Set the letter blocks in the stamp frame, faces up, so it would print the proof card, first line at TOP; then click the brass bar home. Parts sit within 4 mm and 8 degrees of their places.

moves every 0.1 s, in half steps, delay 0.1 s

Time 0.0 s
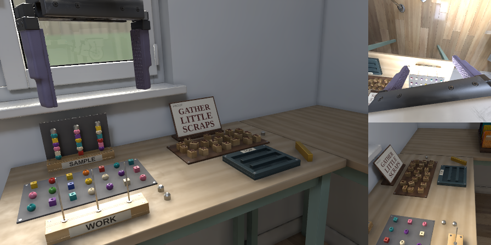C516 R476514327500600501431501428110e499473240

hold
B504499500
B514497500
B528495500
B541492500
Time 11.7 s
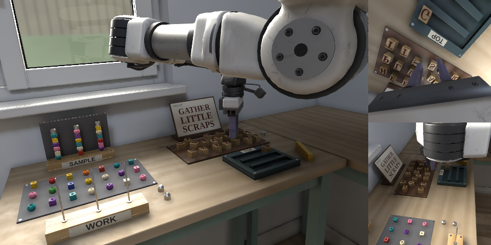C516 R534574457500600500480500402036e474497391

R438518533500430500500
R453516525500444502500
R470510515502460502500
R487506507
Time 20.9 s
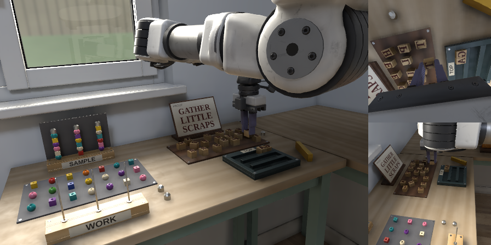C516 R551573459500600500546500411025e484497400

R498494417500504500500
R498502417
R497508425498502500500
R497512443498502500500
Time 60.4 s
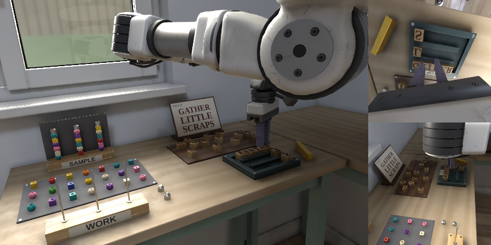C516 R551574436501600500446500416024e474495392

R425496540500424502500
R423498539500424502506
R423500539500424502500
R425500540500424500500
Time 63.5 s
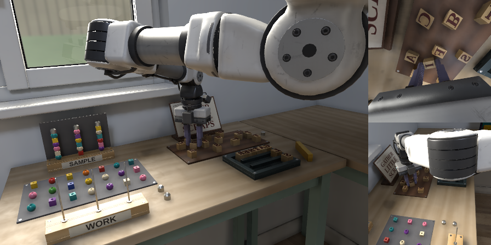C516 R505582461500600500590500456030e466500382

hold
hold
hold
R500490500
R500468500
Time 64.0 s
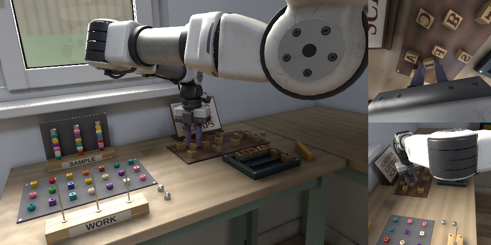C516 R505582461500600500590500456025e466499382

R511454493500502500500
R541460477500510500500e498482496
R569472462500520500500
R588482452500530500500
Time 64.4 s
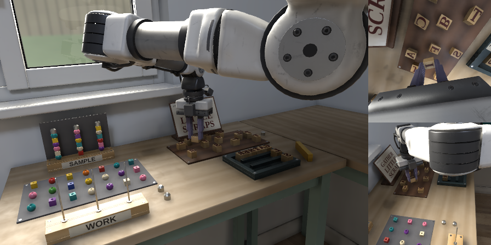C516 R510574458500600501588500452025e466495381

R595488447498536500500
R599494445498538500500
R599498445500540500500
R599500445500540500500
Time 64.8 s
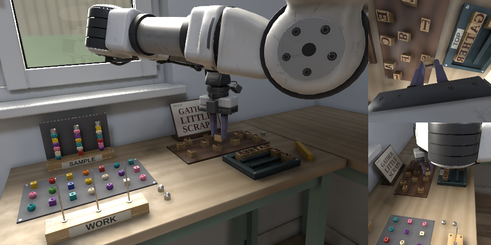C516 R530572447500600500573500431025e468493385

R599502447500538500500
R599506447498538500500
R590510450498534498500
R571512460500522498500
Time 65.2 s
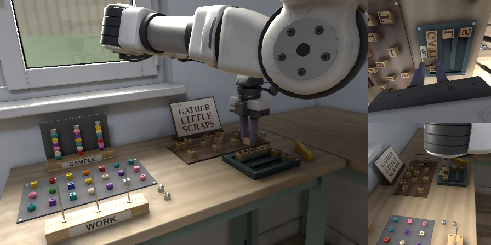C516 R551573435499600500550500414025e476493393

R547514473500510500500
R524520487500504500500
R506522497
R500514500
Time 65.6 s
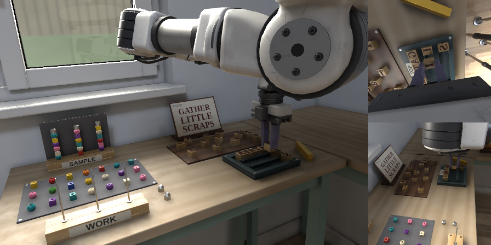C516 R560577431500600500544500410025e479495396

hold
R500500500
hold
R500502500
R502506500
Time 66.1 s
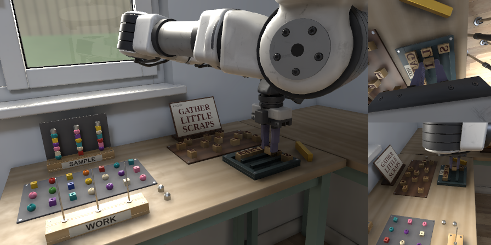C516 R559578431500600500544500410025e479495396

R502510502
R502510502
R502510502
R504512500
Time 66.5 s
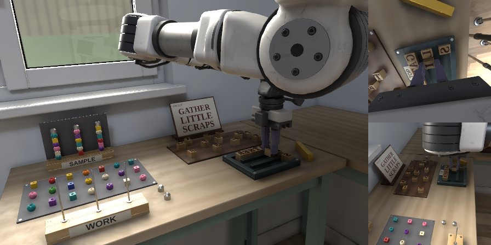C516 R560580431500600500544500410025e479497397

R504512500
R502510502
R502506502
hold
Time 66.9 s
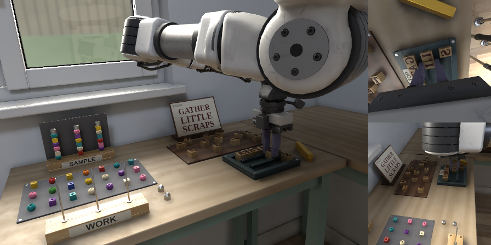C516 R560582431500600500544500410025e480498397

R502500500
hold
hold
R500500500500502500510
R500500500500502500505
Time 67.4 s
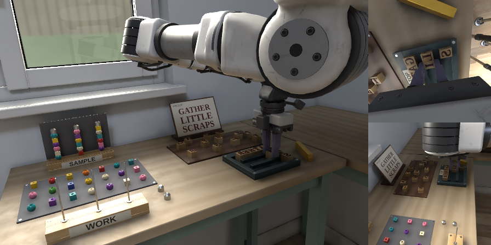C516 R561582431500600500543500410025e480498398

R500500500500500500500
hold
R500496500
R500478500
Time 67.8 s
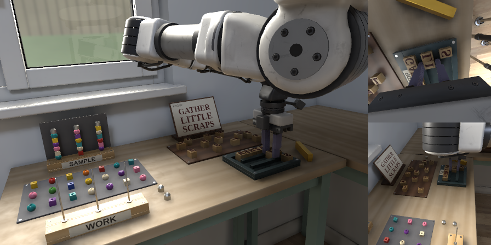C516 R561582431500600500543500410030e480498398

R499464508
R498466532
R499476560500502500504
R499486578500504500500
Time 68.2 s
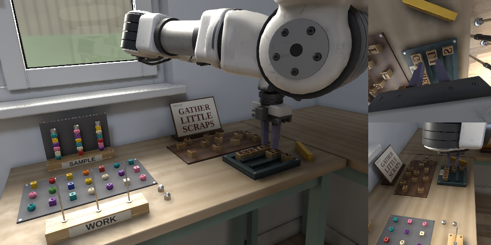C516 R560575438500600500543500410030e482495398

R498490588500504500506
R497496592500504500500
R497502590500504500500
R498510586500504500500
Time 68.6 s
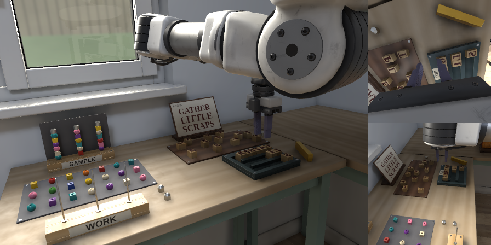C516 R560574456500600500540500408036e488497404

R499516578
R499518560
R499514540
R500508520
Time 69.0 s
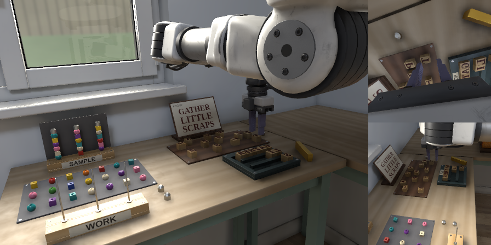C516 R560577469500600500539500408036e495500408

hold
R500500500500502500500
hold
hold
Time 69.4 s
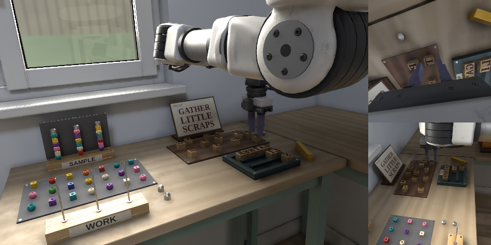C516 R560578470500600500539500408036e496501408

R500500500
hold
R500506500500498500500
R500516500
R502524500
R500522500
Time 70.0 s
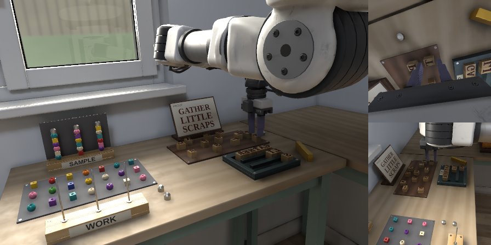C516 R560580470500600500539500408036e496502409

R500514500
R498506500
R500502500
R500500500500500500478
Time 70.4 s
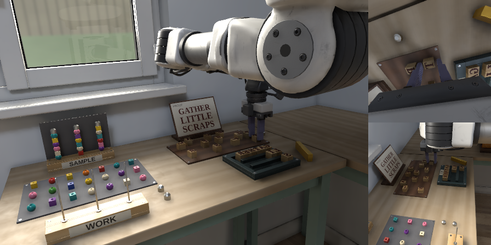C516 R560582470500600500539500408036e496503409

hold
hold
hold
hold
hold
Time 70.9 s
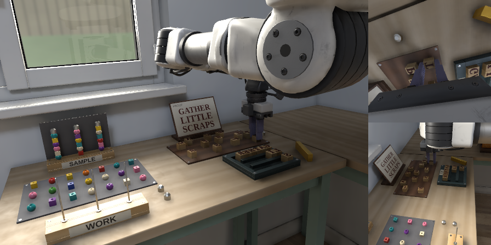C516 R560582470500600500539500408025e496503409

R500496500
R500474500
R499454494
R496454469500498500500
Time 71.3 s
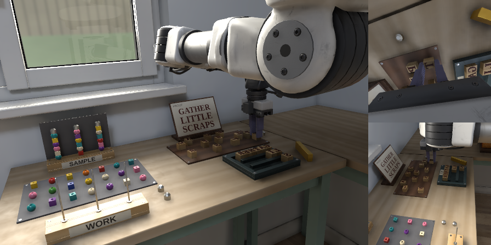C516 R560577470500600500539500408025e495500408

R493470441
R489480418500498500500
R489488408500496500500
R489494406
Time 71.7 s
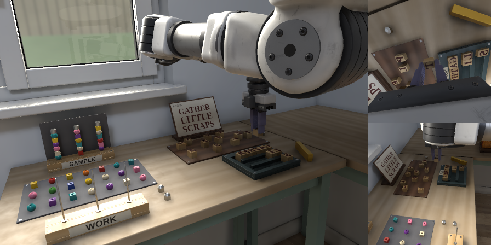C516 R558573455500600501541501409025e486495402

R489500406
R489504406498496500500e456496463
R490508410
R492512429
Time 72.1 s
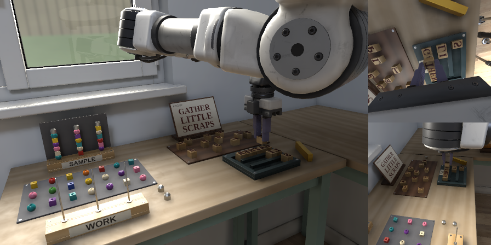C516 R556573435500600500543500410025e477493394

R496514451
R497520473500498500500
R499524492
R500516500
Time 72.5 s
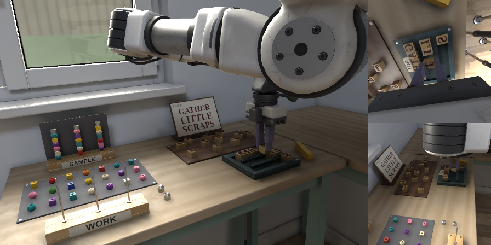C516 R555577428500600500544500410025e475495392

hold
hold
R500500500
R500504500
R502508500
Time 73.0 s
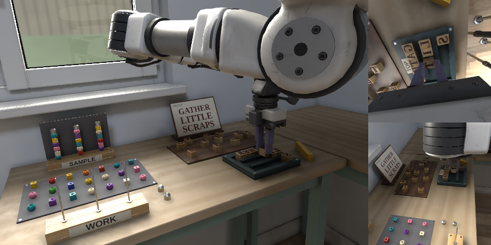C516 R555578428500600500544500410025e475495392

R502510500
R504510500
R504512502
R502512502
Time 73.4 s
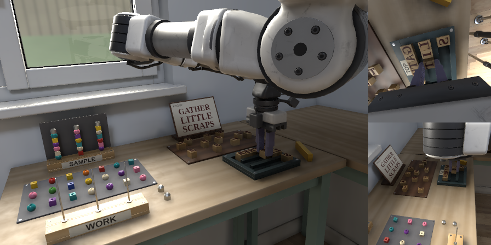C516 R555580429500600500544500410025e476496393

R502512500
R502508500
R504504502
hold
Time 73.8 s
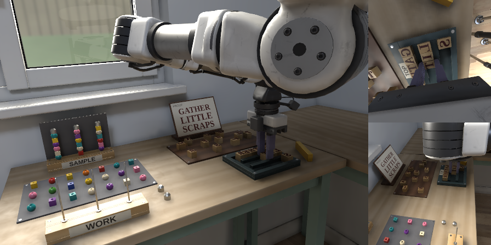C516 R556582429500600500544500410025e476497394

hold
hold
R500500500500500500510
R500500500500500500505
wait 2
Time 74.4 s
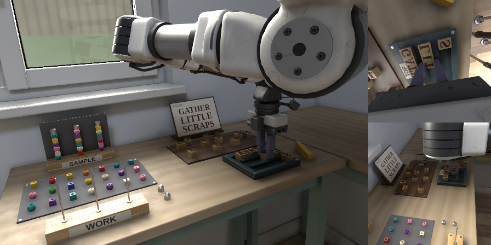C516 R556582429500600500544500410032e476497394

R500492500
R500474500
R495464509500508500500
R489472525500522500500
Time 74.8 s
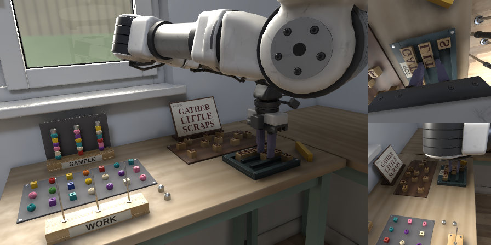C516 R556579429500600500544500410030e476495393

R481482542500540500503
R476488552500556500500
R475490556500568500506
R475494556500572500500
